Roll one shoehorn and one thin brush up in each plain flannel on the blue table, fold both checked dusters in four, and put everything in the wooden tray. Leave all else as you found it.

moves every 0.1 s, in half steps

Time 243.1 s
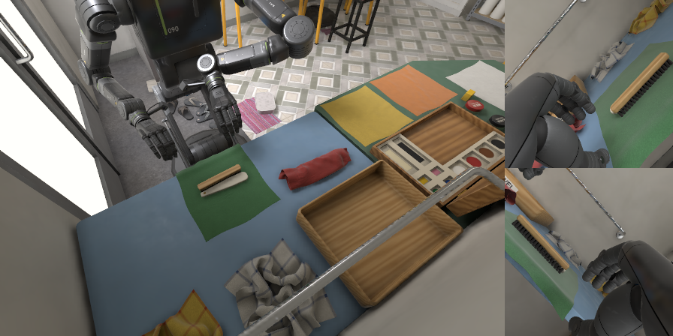C555 R429656375538568438557430457045t515517624i521577626m504577625r488578622l473579609e342638470 L476646393529583452483554582046t515483624i521423625m504423625r487422621l472421609e534599445

R509508511497500497500 L486528546481502487500e478564514
R508506509 L490522535487500489500e483560519
R506504506 L493516521492500493500e490542518
L497508509e494520511
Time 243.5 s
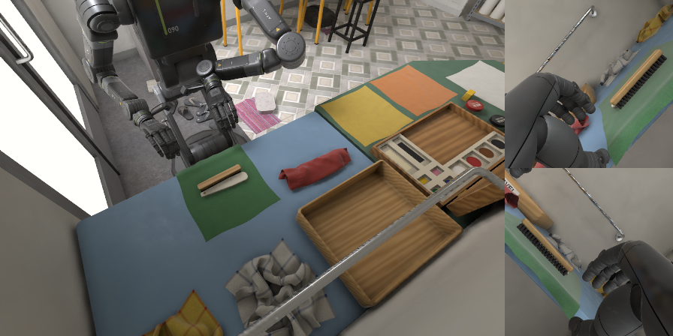C555 R430657377539567437556428458046t515517624i521577626m504577625r488578622l473579609e344638473 L474650400534575444487563577046t515483624i521423625m504423625r487422621l472421609e531611448

L501502503498500499500
hold
hold
R503498499
hold
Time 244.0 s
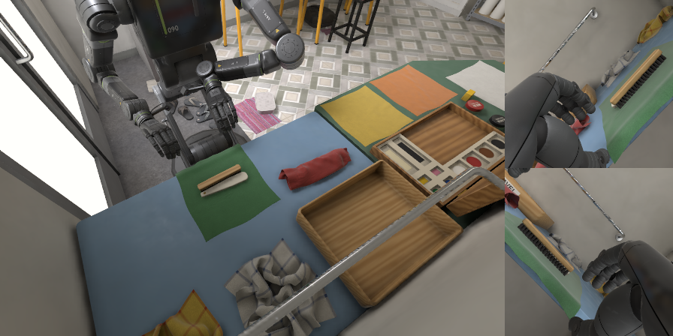C555 R430657377539567437556428458045t515517624i521577626m504577625r488578622l473579609e344638473 L474651401535574443488564576046t515483624i521423625m504423625r487422621l472421609e530612449

L503498497
L503500497
hold
L501500498
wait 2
